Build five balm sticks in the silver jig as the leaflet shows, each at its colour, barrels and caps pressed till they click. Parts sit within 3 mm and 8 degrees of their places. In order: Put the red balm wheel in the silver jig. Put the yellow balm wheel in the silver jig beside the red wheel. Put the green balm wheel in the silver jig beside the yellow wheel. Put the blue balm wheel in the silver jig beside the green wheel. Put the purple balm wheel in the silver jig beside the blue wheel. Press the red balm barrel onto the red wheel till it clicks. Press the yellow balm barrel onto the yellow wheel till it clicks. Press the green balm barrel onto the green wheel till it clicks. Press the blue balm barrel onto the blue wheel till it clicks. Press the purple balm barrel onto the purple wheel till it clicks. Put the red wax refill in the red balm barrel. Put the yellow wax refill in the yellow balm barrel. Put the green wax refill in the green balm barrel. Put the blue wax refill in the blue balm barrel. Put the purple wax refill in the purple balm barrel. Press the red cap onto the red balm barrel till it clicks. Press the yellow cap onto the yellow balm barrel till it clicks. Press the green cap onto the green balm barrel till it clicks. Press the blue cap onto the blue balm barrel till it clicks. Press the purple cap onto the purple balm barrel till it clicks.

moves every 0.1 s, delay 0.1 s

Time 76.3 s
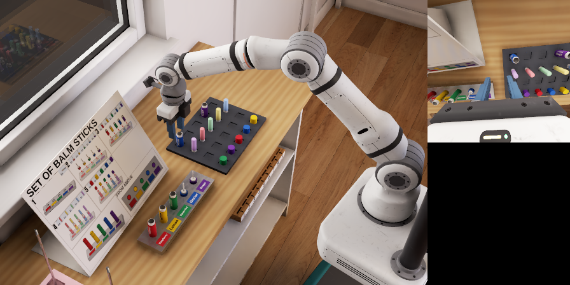C546 R469808560502600499549500587036e551716530

R502523534
R501525519
R500523507
R500516501
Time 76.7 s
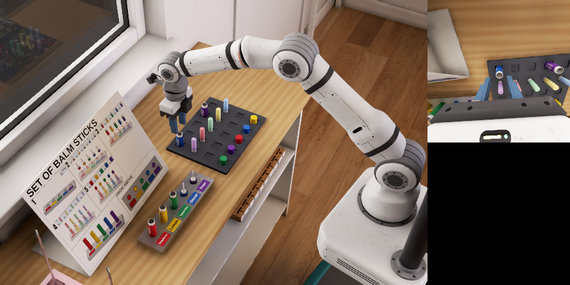C546 R470818572502600499549500587036e548723538

R500509500
R500504500
hold
hold
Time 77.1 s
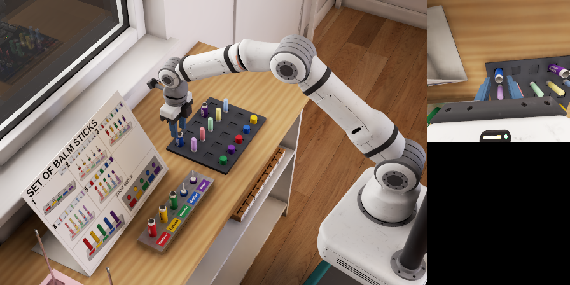C546 R470821572502600500549499587036e547725538

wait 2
R501505499
R502511499
R501515500
R501515500
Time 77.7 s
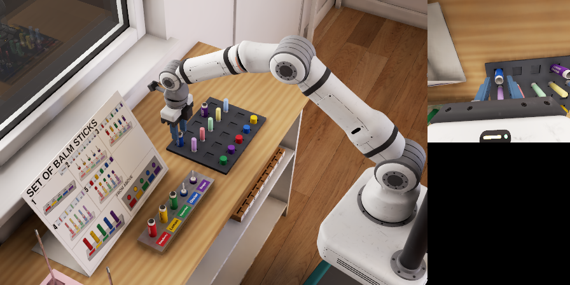C546 R470824572501600500549499587036e546725539

R501513500
R500509500
R500504500
hold
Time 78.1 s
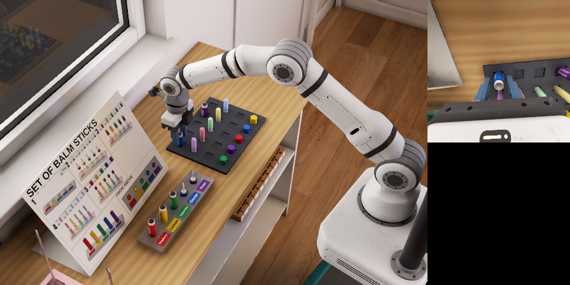C546 R470829572502600500549499587036e545727539

hold
hold
R500500500500500500464
hold
hold
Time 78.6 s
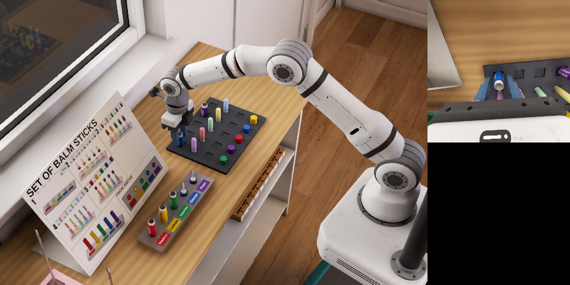C546 R470829572502600500549499587034e545727539

hold
hold
hold
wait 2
R500489499
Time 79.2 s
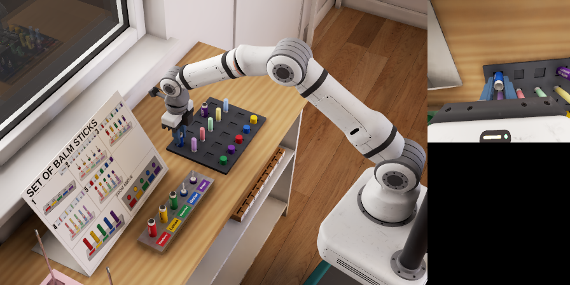C546 R470829572502600500549499587021e545727539

R500478495
R502469482
R503467468
R504468456
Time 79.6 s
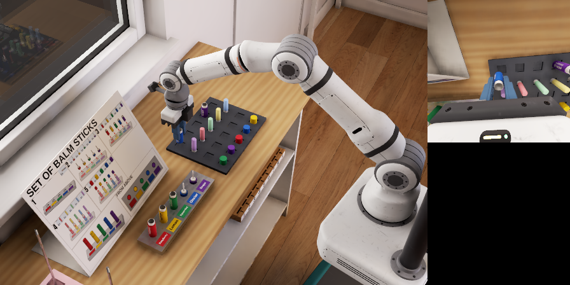C546 R471820567501600500549500587021e547723537

R504472451500500500500
R504476448
R504478446
R504481445
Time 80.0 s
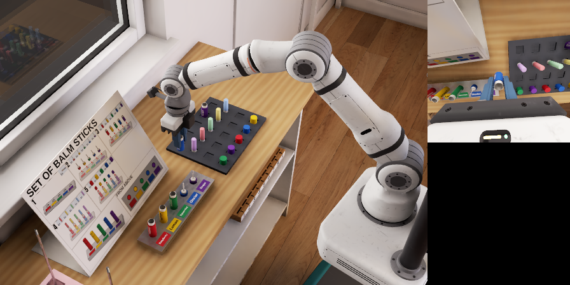C546 R472809547501600500549499587021e553713526

R504485446500500501500
R504492449
R504501455
R502513471
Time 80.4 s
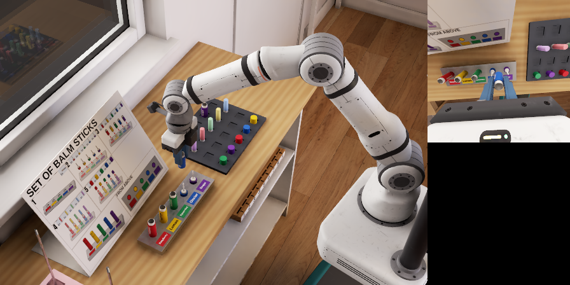C546 R474804527500600501549499587021e558706515

R501522488
R500520498
R500513500
hold
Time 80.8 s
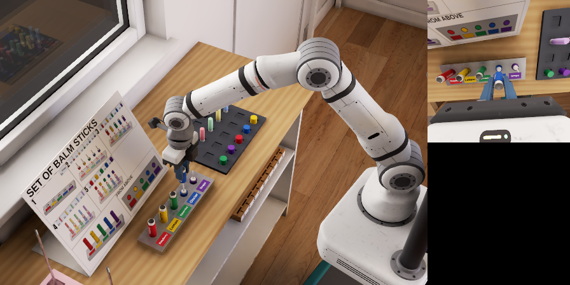C546 R475811519500600500549500587021e556708512

hold
hold
R501507500
R501515500
R500518500
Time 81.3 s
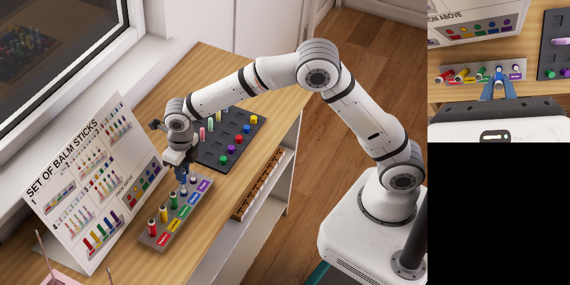C546 R475813519500600500549500587021e556708512

R500517500
R500515500
R501513500
R500513500
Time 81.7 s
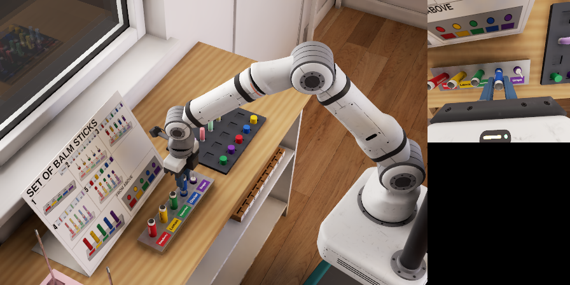C546 R475820519500600500549500587021e553711512

R501515500
R500516500
R500514500
hold
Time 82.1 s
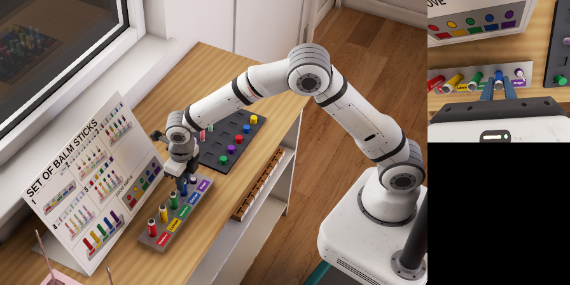C546 R475824519500600500549500587021e551712512

hold
R500505500
R500502500
R500501500
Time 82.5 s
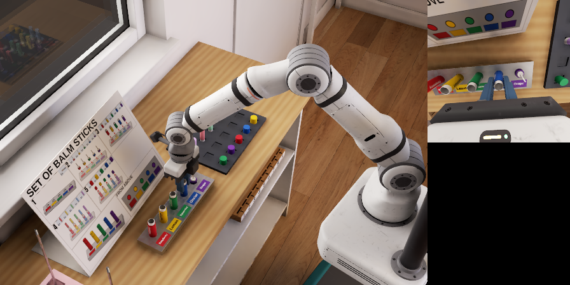C546 R475824519500600500549500587021e551712512

hold
hold
R500500500
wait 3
R500500500500500500512
hold
hold
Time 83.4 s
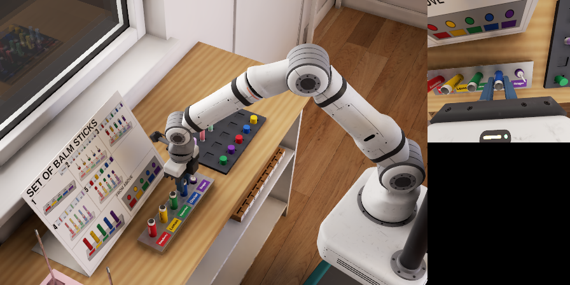C546 R475824519500600500549500587021e551712512

hold
hold
hold
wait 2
R500490500500500500503
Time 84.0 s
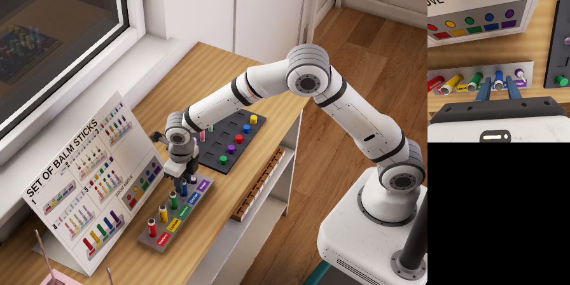C546 R475824519500600500549500587033e551712512

R500479500
R501464501
R501456505
R504458520
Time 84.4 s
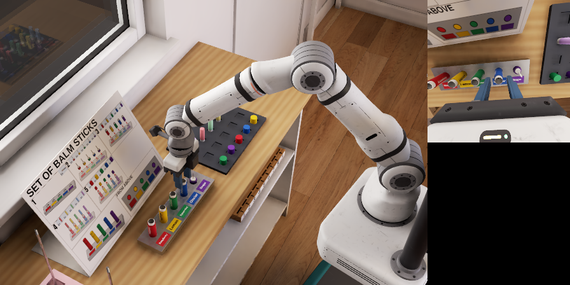C546 R475816519500600500549500587036e555709512

R506468536
R508482548
R509493553
R510500555
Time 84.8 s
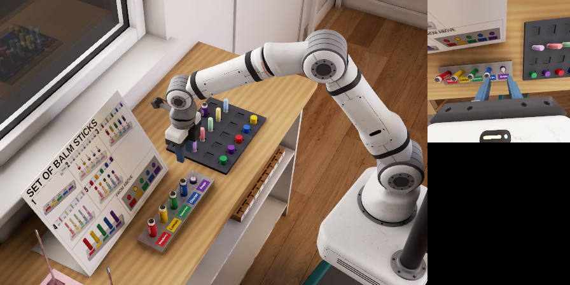C546 R477802533500600500549500587036e561705517

R510503556500500499500
R510505555
R509506555
R510505555
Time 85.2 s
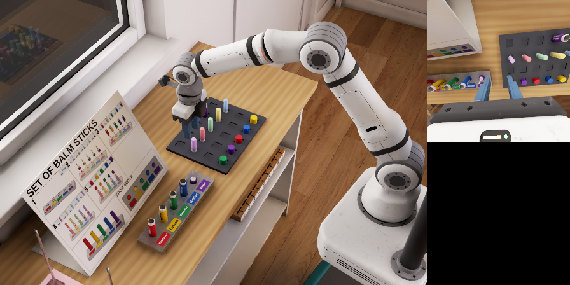C546 R481803556501600500549500587036e561707527

R510506555
R509506555
R509507555
R510509554
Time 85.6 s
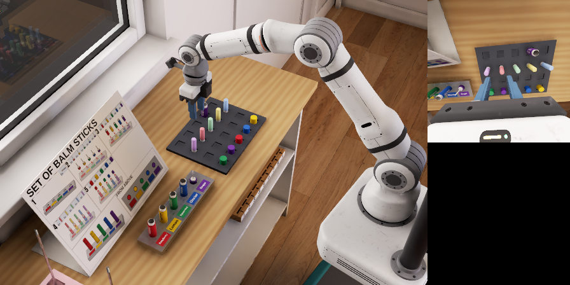C546 R484805579501600500549500587036e560712539

R509512552
R508517545
R506522535
R504525520
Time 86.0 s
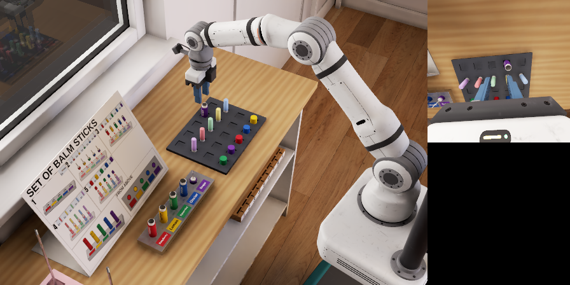C546 R488810601501600500549500587036e558719550

R501524507
R500517500
R500509499
hold
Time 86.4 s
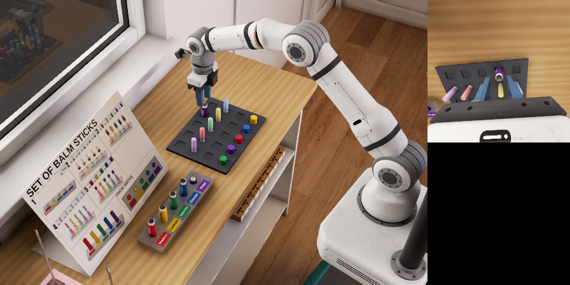C546 R489820606501600500549499587036e556725554

hold
R500500500
hold
R500501500
R501505500
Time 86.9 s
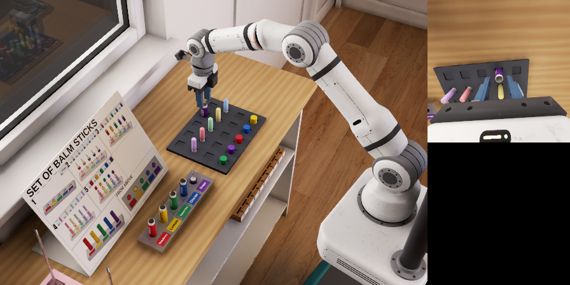C546 R489821606501600500549499587036e556725555

R502511500
R502515500
R501516500
R500513500
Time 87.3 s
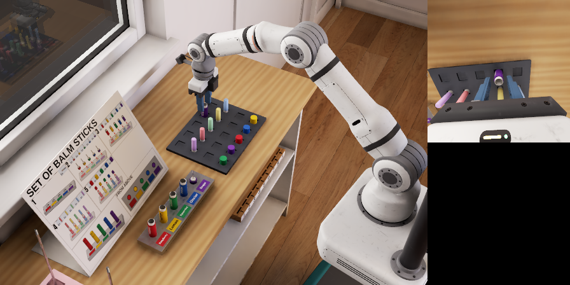C546 R489826606501600500549499587036e555726555

R500509500
R500504500
hold
hold
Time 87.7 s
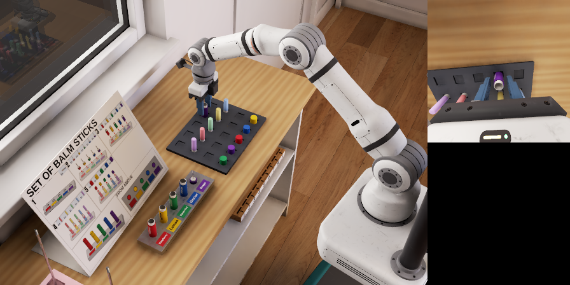C546 R489829606501600500549499587036e554728556

R500500500500500500464
hold
hold
hold
hold
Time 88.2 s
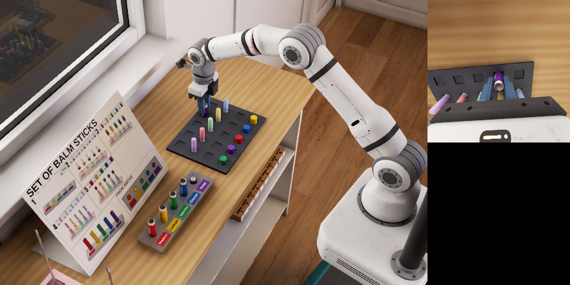C546 R489829606501600500549499587021e554728556

hold
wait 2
R500490499
R500479496
R498469483
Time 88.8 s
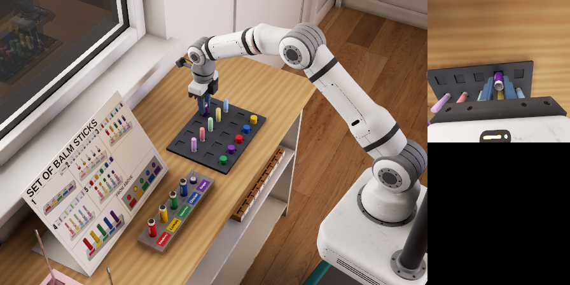C546 R489827606501600500549499587021e555727556

R497467469
R495470457
R494476451
R494481447
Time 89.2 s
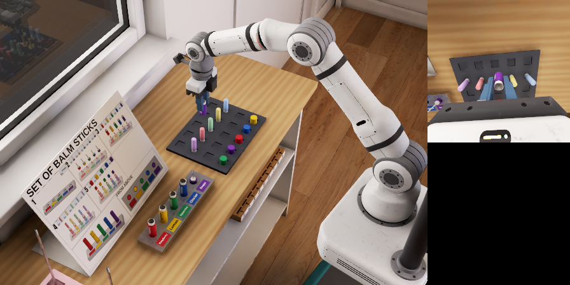C546 R488814592501600501549499587021e558718547

R494484446
R494486446
R493487446
R493486445
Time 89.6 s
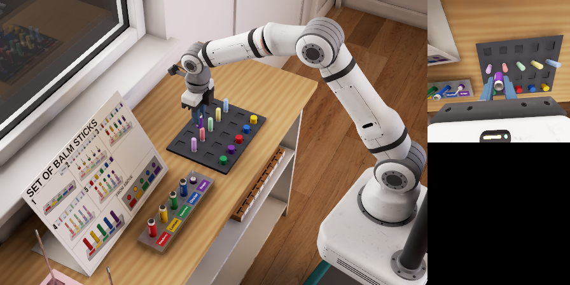C546 R485808569501600501549499587021e561710535

R494486445499500501500
R494489445
R494492446
R493499450
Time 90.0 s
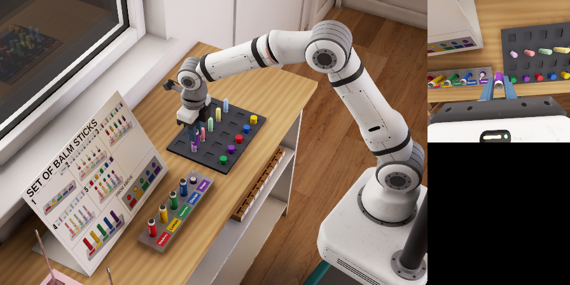C546 R483803546500600500549500587021e563704524

R495508457
R497518474500500500500
R499523490
R500519499
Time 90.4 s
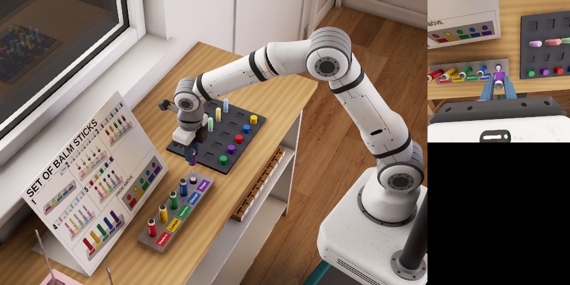C546 R481807531500600500549500587021e562704517

R500512500
hold
hold
hold
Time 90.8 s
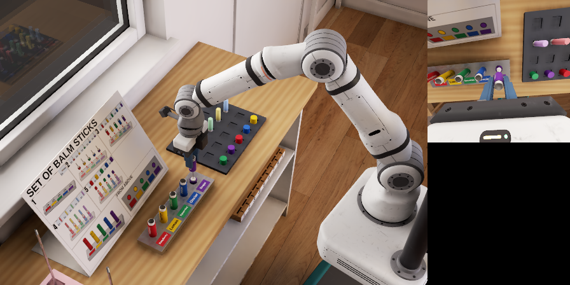C546 R481812531500600500549500587021e560705517

R500507500
R501515500
R501518500
R500516500
R500514500
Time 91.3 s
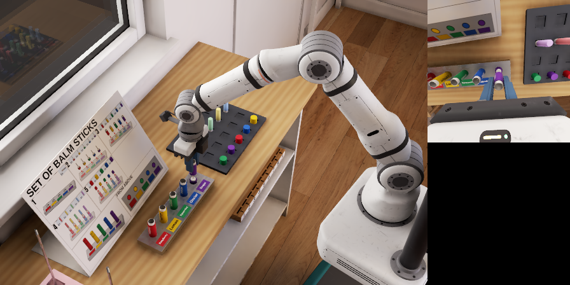C546 R481817531500600500549500587021e558707517

R500514500
R500513500
R501515500
R500516500
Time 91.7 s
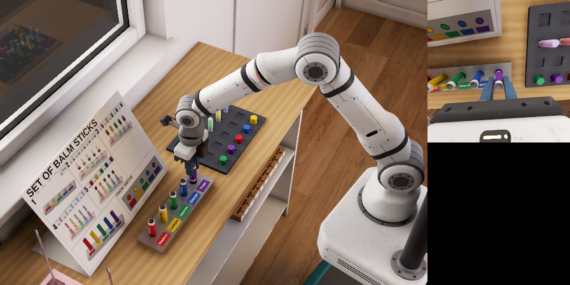C546 R481821531500600500549500587021e556709518

R501513500
R501509500
hold
R500505500
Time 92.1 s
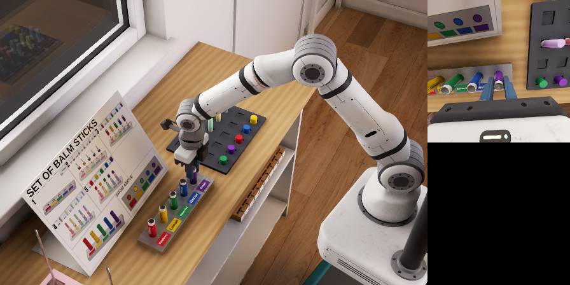C546 R481824531499600500549500587021e555710518

R500502500
R500501500
hold
hold
